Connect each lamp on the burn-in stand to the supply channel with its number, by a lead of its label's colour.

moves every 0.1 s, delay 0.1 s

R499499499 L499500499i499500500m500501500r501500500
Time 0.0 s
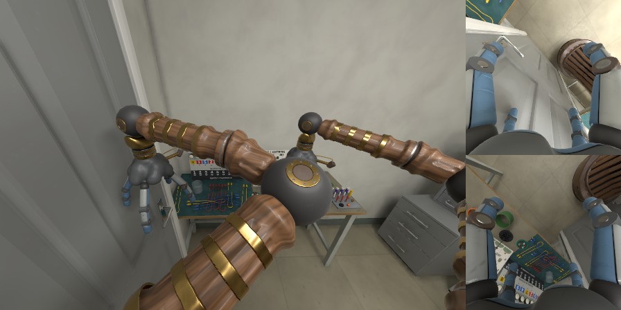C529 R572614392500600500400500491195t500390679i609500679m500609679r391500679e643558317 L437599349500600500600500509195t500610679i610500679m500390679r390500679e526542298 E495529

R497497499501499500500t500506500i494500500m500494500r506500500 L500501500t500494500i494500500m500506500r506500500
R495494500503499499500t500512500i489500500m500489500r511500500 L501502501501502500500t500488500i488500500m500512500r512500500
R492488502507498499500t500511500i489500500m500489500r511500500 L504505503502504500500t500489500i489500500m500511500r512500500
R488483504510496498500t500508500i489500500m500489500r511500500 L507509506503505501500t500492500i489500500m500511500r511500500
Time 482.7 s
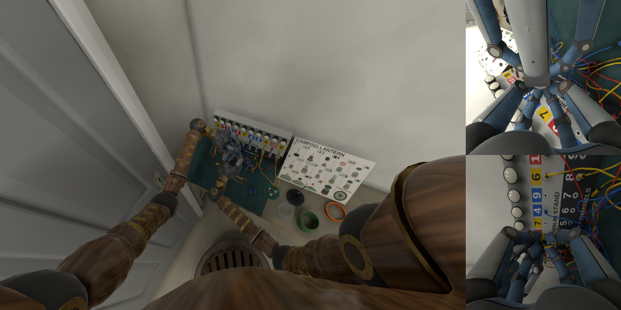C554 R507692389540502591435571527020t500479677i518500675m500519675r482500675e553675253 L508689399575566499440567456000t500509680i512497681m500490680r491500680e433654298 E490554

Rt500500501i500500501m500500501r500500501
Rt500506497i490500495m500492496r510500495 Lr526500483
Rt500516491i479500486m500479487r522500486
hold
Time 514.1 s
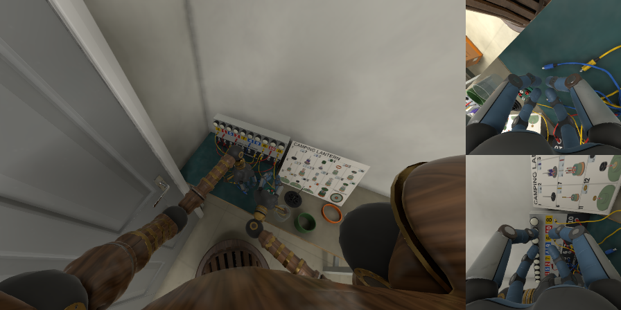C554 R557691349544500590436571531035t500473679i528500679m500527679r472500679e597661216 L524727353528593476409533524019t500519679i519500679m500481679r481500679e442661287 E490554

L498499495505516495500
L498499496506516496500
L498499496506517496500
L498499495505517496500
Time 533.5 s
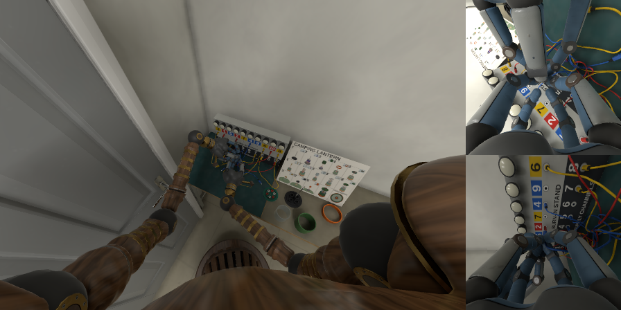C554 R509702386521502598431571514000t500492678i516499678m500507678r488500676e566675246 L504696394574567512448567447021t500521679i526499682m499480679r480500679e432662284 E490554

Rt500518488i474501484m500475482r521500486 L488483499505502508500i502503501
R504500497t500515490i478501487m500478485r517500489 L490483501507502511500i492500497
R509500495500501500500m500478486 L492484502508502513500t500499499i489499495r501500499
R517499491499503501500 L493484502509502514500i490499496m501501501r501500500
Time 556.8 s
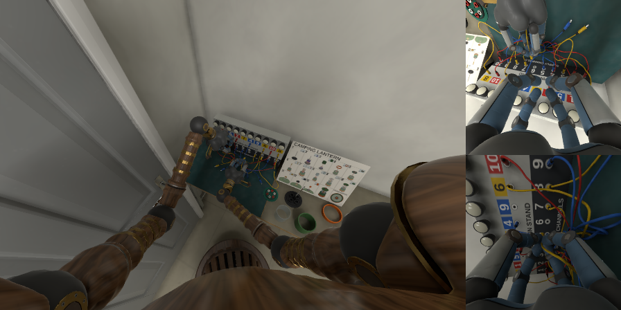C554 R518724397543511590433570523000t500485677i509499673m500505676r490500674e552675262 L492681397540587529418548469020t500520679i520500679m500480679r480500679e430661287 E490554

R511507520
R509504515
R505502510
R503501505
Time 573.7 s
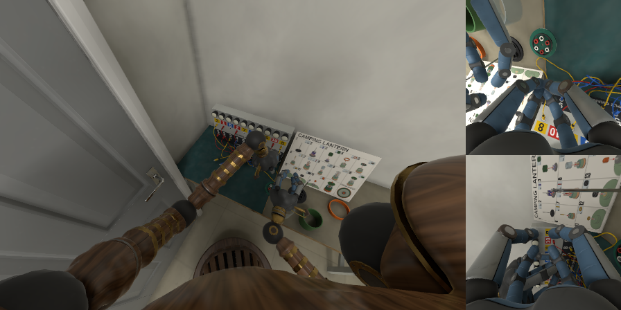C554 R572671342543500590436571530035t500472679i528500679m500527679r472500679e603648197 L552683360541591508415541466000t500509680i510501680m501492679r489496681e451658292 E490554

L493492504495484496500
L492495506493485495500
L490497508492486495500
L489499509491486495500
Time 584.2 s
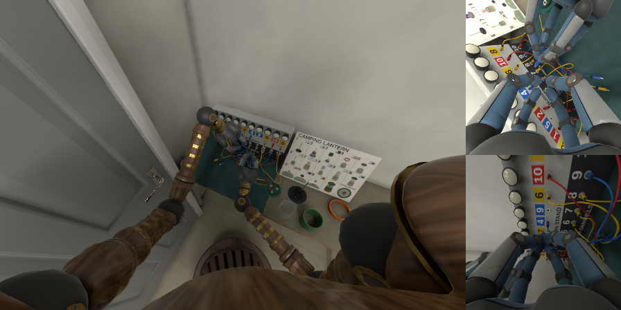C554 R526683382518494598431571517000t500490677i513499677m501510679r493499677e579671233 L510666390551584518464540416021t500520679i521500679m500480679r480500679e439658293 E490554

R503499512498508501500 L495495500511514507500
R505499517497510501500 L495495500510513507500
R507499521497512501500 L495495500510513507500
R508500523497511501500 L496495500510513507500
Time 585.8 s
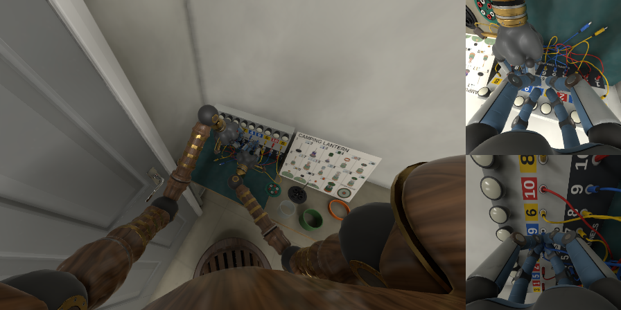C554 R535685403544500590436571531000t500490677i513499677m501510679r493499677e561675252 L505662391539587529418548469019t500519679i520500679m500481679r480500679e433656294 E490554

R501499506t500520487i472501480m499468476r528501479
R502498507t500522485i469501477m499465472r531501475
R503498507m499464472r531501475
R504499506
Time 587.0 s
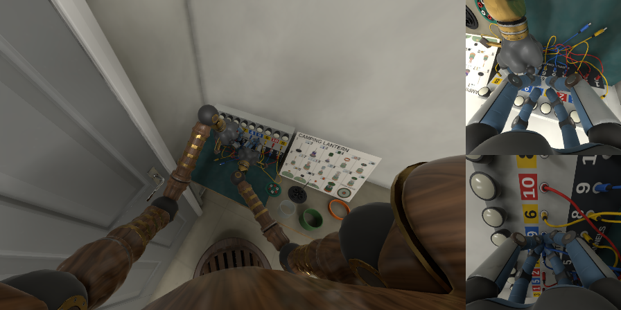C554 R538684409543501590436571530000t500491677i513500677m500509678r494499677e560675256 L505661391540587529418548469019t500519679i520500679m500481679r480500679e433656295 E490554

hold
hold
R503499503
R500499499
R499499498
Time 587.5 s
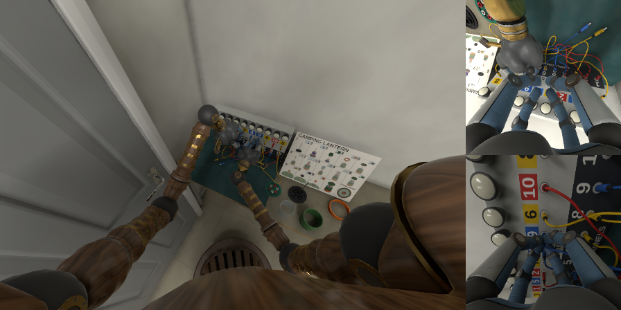C554 R538684409543501590436571530000t500491677i513499677m500509678r494499676e560675256 L505662391540587529418548469019t500519679i520500679m500481679r480500679e433656295 E490554

R499499498i459500464m501456459r541501461
Rt500521484i468501475m501467472r530501474
Rt500502496i490501493m501492492r505501493
Rt500488501i508500501m501512500r487501501
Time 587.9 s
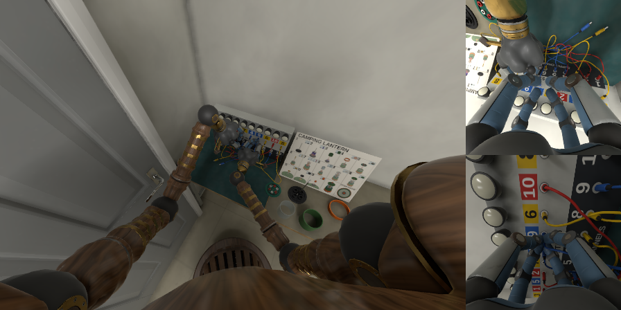C554 R537684408543501590436571530000t500491677i513500677m499509678r493499677e559675255 L505662391539587529418548469019t500519679i520500679m500481679r480500679e433656294 E490554

Rt500486503i510500503m502515502r483501503
Rt500487503i511500503m502516503r482501504
Rt500496501i506500502m501507502r492500502
Ri501500500r499500501
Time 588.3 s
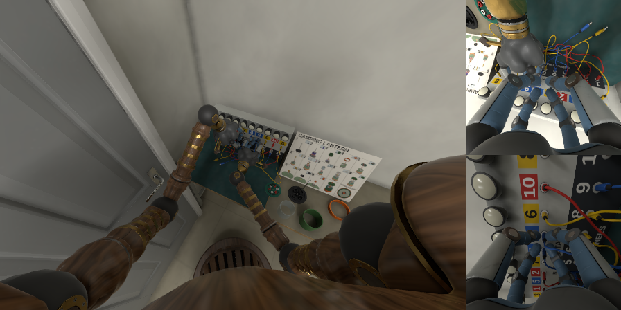C554 R537684408543500590436571530025t500477679i522500679m500522678r478500678e559675255 L505662391539587529418548469019t500519679i520500679m500481679r480500679e433656294 E490554

Rm500499500
Rt500501500 L499500499500498499500
R500499498m500499500 L497500499499495499500
R498498494 L495501499499492499500
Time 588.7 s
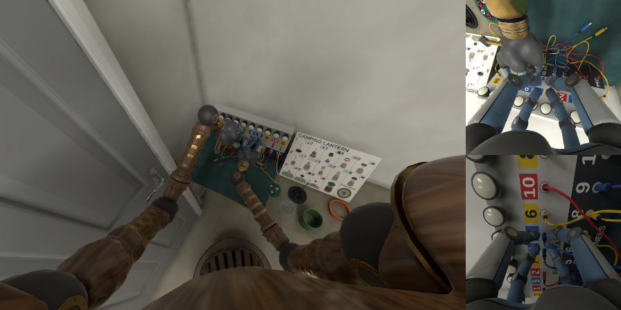C554 R537684408544500590436571530027t500477679i523500679m500524679r477500679e559675255 L505662391540587530419548468019t500519679i520500679m500481679r480500679e433656294 E490554

R495497490 L494502500499488499500
R492493483 L492502500499485498500
R490490479 L491502501498483498500
R491490481 L491503501498482498500
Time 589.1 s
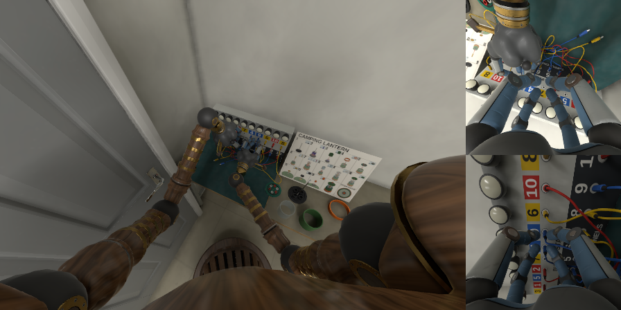C554 R535683404543501590436571530026t500477679i523500679m500523679r477500679e561675252 L502663392536587535427549453019t500519679i520500679m500481679r480500679e434658291 E490554

R493491485t500498500i501500500m500502500r498500500 L491503501498482498500
R495494487 L491503501498482498500
R496497487t500498500i502500500m500502500r498500500 L490503501498482498500
R495497482t500498500i503500500m500502500r498500500 L490503500498482498500
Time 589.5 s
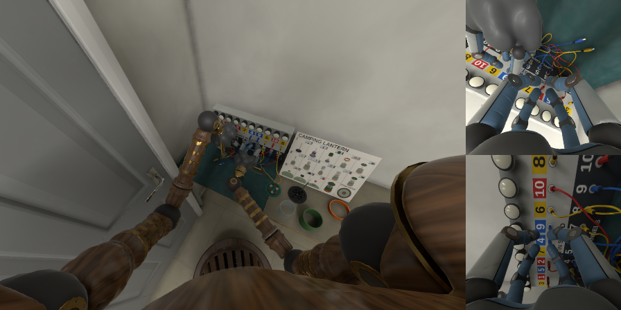C554 R532680397543501590436571530029t500476679i524500679m500524679r476500679e563675249 L498664393529587540444549433019t500519679i520500679m500481679r480500679e436660288 E490554

R493495475t500498500m500502500r498500500 L491503500498482498500
R490494467t500497500i503500500m500503500r497500500 L491503501498482498500
R489493461501500500500t500498500 L491503501499482498500
R488491460 L491503501499482498500
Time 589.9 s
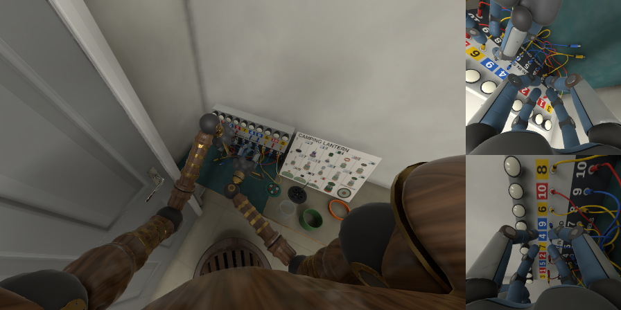C554 R529678386543501590436571530034t500473679i527500679m500526679r474500679e567675244 L493666394520588544467548419019t500519679i520500679m500481679r480500679e438662286 E490554

R488489462 L491503501498482498500
R490488468 L491503502498482498500
R491489475500500500500e508499497 L491503502498482498500
R493491483 L491503501498482498500
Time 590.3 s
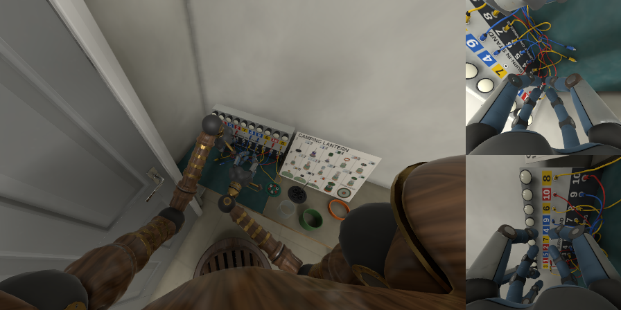C554 R524674370543500590436571530036t500472679i528500679m500528679r472500679e572673238 L489668395510588546492547412019t500519679i520500679m500481679r480500679e440662286 E490554

R495493489 L491502502498482498500
R497495495 L491502502498482498500
R499498498 L491503501498482498500
L490502501498482498500
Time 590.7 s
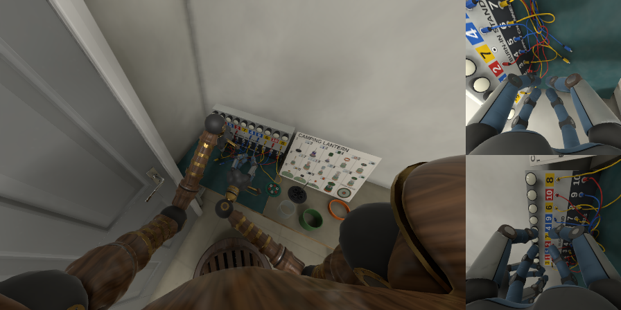C554 R522671365543501590436571530036t500472679i528500679m500528679r472500679e574673237 L484669396501590544519543412019t500519679i520500679m500481679r480500679e442661287 E490554

L490502502498482497500
L491503502498482497500
L491503502498482498500
L491503501498482498500
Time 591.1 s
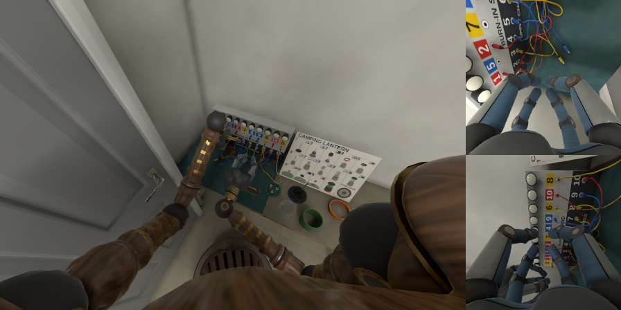C554 R522671365543501590436571530036t500472679i528500679m500528679r472500679e574673237 L480671397493591540545539420019t500519679i520500679m500481679r480500679e444660289 E490554

L490502501498482498500
L490502502498482498500
L491504502498482498500e501493510
L492509502497483499500
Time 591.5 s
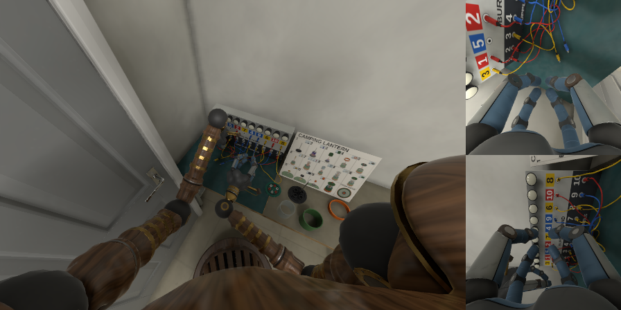C554 R522671365543501590436571530036t500472679i528500679m500528679r472500679e574673237 L476673398485593534567535434019t500519679i520500679m500481679r480500679e446658292 E490554

L492514502495484500500
L495523501493486501500
L497532501491487503500
L499540501489489504500
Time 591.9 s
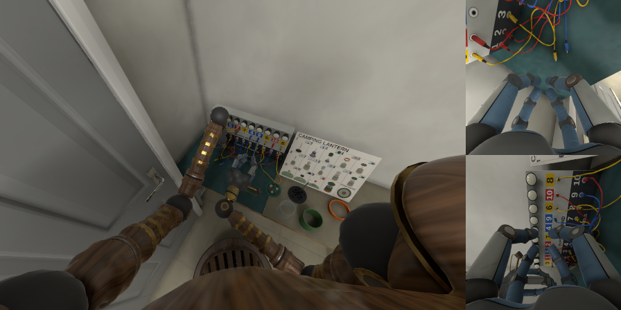C554 R522671365543501590436571530036t500472679i528500679m500528679r472500679e574673237 L472680399478595522581530450019t500519679i520500679m500481679r480500679e448655297 E490554

L500545500487490504500
L501542500488491504500
L500534500491493503500
L500524499494495502500
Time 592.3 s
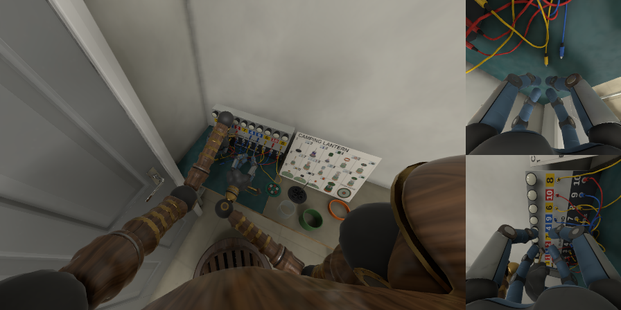C554 R522671365543501590436571530036t500472679i528500679m500528679r472500679e574673237 L472699399470595499587527459019t500519679i520500679m500481679r480500679e453648304 E490554

L500515499496497501500
L500507499
hold
L499499499
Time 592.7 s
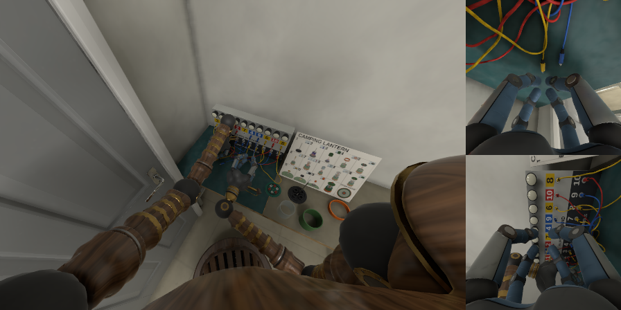C554 R522671365543501590436570530036t500472679i528500679m500528679r472500679e574673237 L472707399467594491588527462019t500519679i520500679m500481679r480500679e456644308 E490554

hold
L499500499500500500500
L498504499499500501500
L497509499497500501500
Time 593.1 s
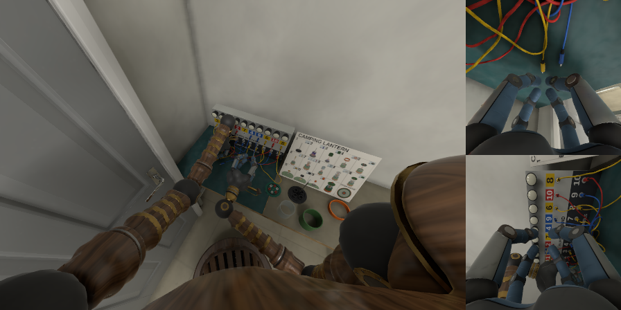C554 R522671365543501590436570530036t500472679i528500679m500528679r472500679e574673237 L472707399468594491588527462019t500519679i520500679m500481679r480500679e456644308 E490554

L495515498496500501500
L494519498497500501500
L494519499498500501500
L495514500
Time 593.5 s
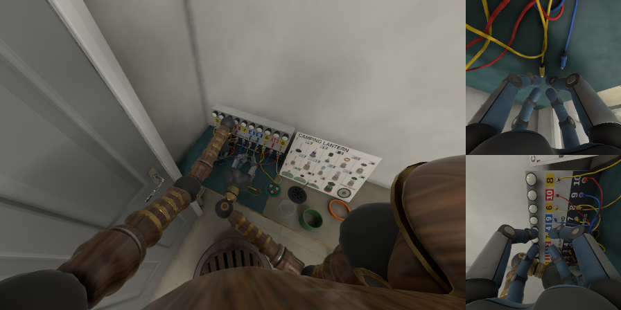C554 R522671365543501590436570530036t500472679i528500679m500528679r472500679e574673237 L470714398466593486588526460019t500519679i520500679m500481679r480500679e457642311 E490554

L497509500
L498505498
hold
hold
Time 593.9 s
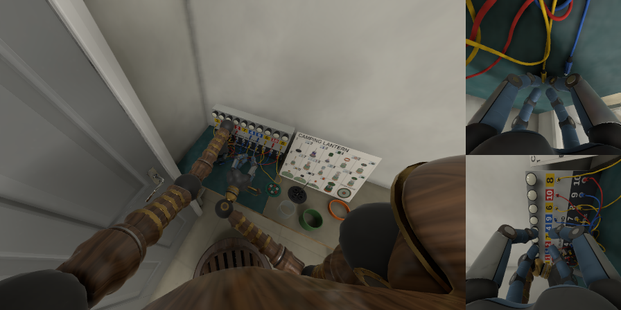C554 R522671365543501590436570530036t500472679i528500679m500528679r472500679e574673237 L468719399465593485588526460019t500519679i520500679m500481679r480500679e457641311 E490554

hold
Lt500497500i497500500m500503500r502500500
Lt500494500i495500500m500505500r505500500
Li495500500m500505500
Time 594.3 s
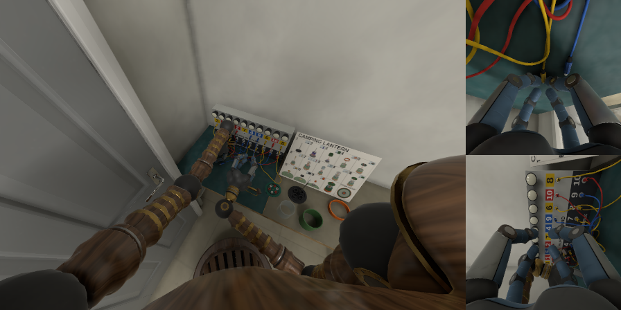C554 R522671365543501590436570530036t500472679i528500679m500528679r472500679e574673237 L468719398466593485588526460018t500519679i519500679m500481679r480500679e457641311 E490554

Lt500500499i500500499m500506500r505500500
Lt500502499m500506500r505500500
Lm500506499r505500500
Lm500506499r506500500
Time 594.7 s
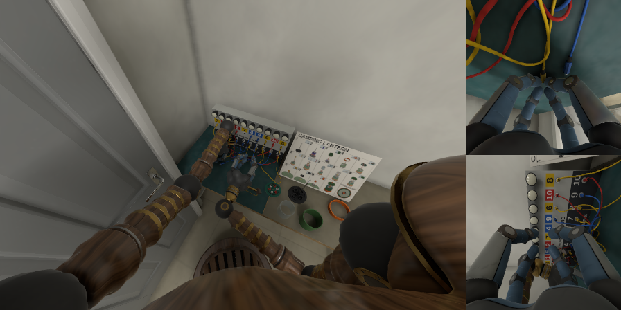C554 R522671365543501590436570530036t500472679i528500679m500528679r472500679e574673237 L468719398466593485588526460010t500517679i518499679m500488680r486500679e457641311 E490554

Lm499505499r506499499
L500499499m499503499r505499499
Lt500488494i484501491m499517489r517499489
Lt500481489i473501484m498528480r528499480
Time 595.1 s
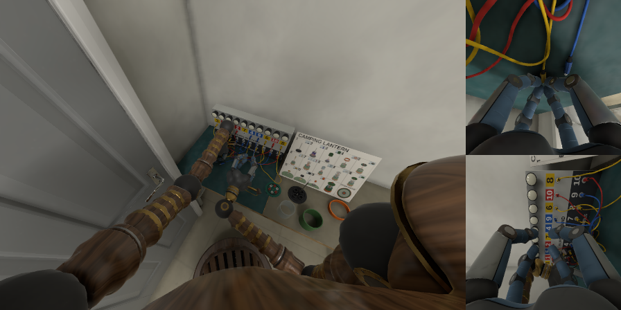C554 R522671365543501590436570530036t500472679i528500679m500528679r472500679e574673237 L468719398466593485588526460007t500517679i519499679m502491680r489501680e457641311 E490554

Lt500486492i480500488m498522485r522498485
hold
Lt500503502i503500502m497501501r501498501
Lt500497498i493500497m497509495r509498495
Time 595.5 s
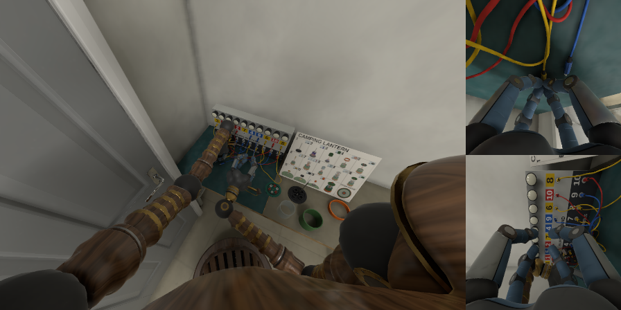C554 R522671365543501590436570530036t500472679i528500679m500528679r472500679e574673237 L468719399466593485588526460001t500513677i515500677m503493678r492502678e457641311 E490554

Lt500485491i476500485m498526481r527499481
Lt500497501i497500501m498503499r504499499
Lt500498499i495500498m498507496r508498496
Lt500487491i478500485m498525482r526499482
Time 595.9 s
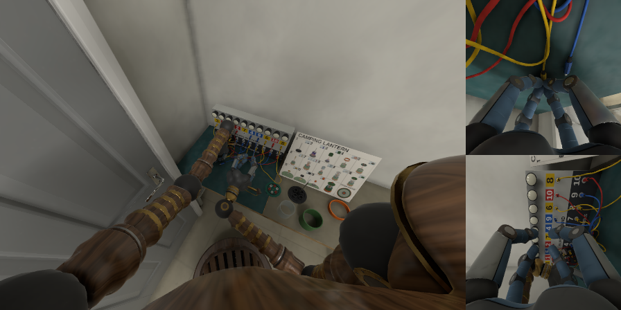C554 R522671365543501590436570530036t500472679i528500679m500528679r472500679e574673237 L468719399466593485588526460001t500513678i515500678m502492679r491501679e457641311 E490554

Lt500488491i480500486m498523483r524499483
L499499499t500494496i489500493m498510492r510499491
Lt500502501i499500499m498495499r496498498
Lt500505502i503500501m498490501r491499500
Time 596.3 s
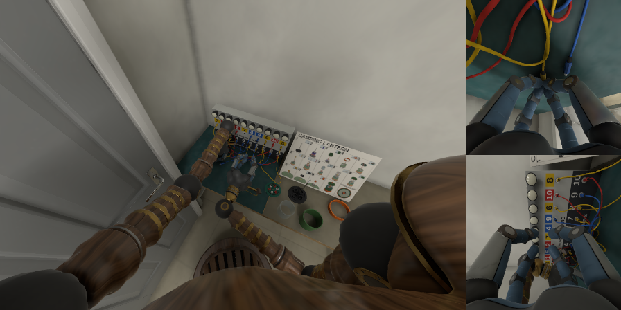C554 R522671365543501590436571530036t500472679i528500679m500528679r472500679e574673237 L468719399466593485588526460001t500513677i515500678m502492678r491501679e457641311 E490554

Lt500503502i502501501m498503501r503499501
Lm499503501r503500501
Lm500505500r505500500
Lt500499500i499500500
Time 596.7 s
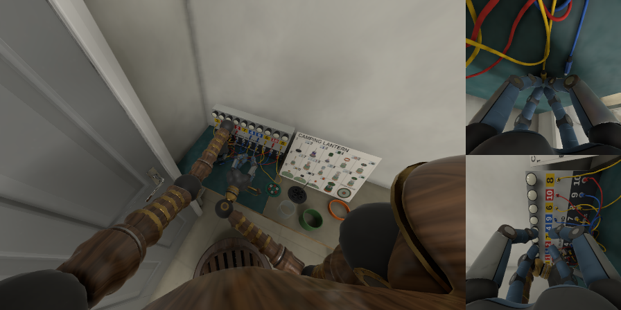C554 R522671365543501590436570530036t500472679i528500679m500528679r472500679e574673237 L468719399466593485588526460007t500516679i517500679m500489680r488501680e457641311 E490554

Lt500490495i486500493m499516491r516499491
Lt500485491i478500487m499524484r524499484
Lt500486492
hold
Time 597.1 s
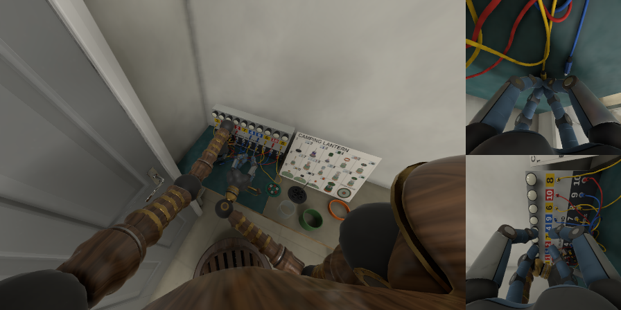C554 R522671365543501590436570530036t500472679i528500679m500528679r472500679e574673237 L468719399466593485588526460001t500513678i515499678m502492679r491501679e457641311 E490554

hold
L499494499
L499490499
L499489499
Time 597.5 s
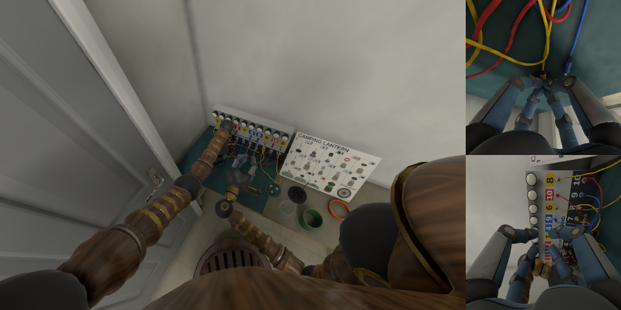C554 R522671365543501590436570530036t500472679i528500679m500528679r472500679e574673237 L468718399466593485588526460001t500513678i515499678m502492678r491501678e457641311 E490554

L499490498
L499493499
hold
hold
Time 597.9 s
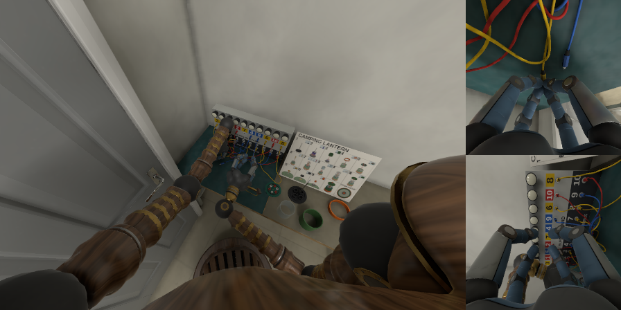C554 R522671365543501590436570530036t500472679i528500679m500528679r472500679e574673237 L468714399466593486588526460001t500513678i515499678m502492678r491501678e456641311 E490554

L500499499
hold
hold
hold
L500496498501500500500
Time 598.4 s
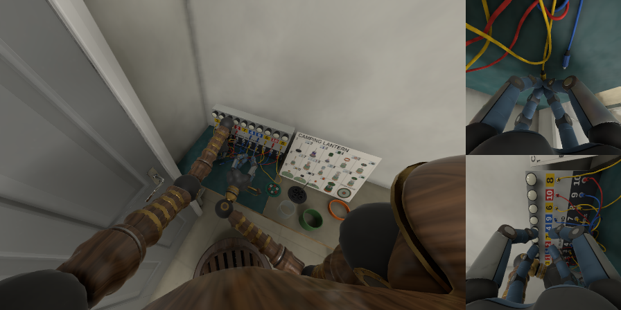C554 R522671365543501590436570530036t500472679i528500679m500528679r472500679e574673237 L468714399466593485588526460001t500513678i515499678m502492678r491501678e457641311 E490554

L501492498502500499500
L503487498503501498500
L504484498504503498500
L504482498505506498500
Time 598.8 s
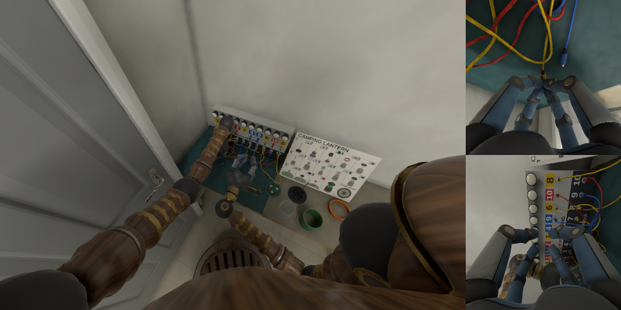C554 R522671365543501590436570530036t500472679i528500679m500528679r472500679e574673237 L470710398467594489588526460001t500513678i515499678m502492678r491501678e456643309 E490554

L504481497504509499500
L504483497504512500500t500502501i501501500m498501500r502499500
L504484497504515500500t500490495i484501491m498517490r517499490
L503486496503517500500t500479486i468500478m498533475r533499475
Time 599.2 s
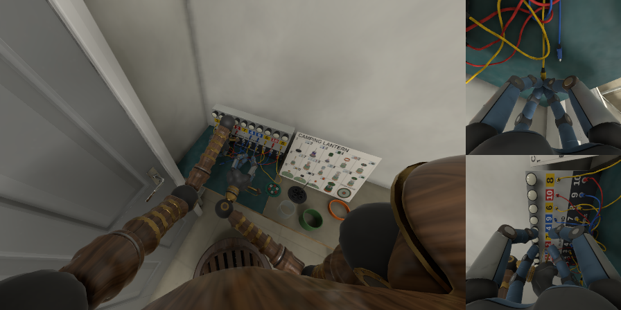C554 R522671365543500590436570530036t500472679i528500679m500528679r472500679e574673237 L472703398468595501581528448003t500514678i515500678m502491679r490501679e453649303 E490554

L502487496502517501500t500470478i459499466m498544461r544499461
L502487497503517501500t500498501i500498502m499502500r503499500e489508492
L502489497502514500500t500499502i500498503
L500494498501507500500t500498501i499498502m499502500
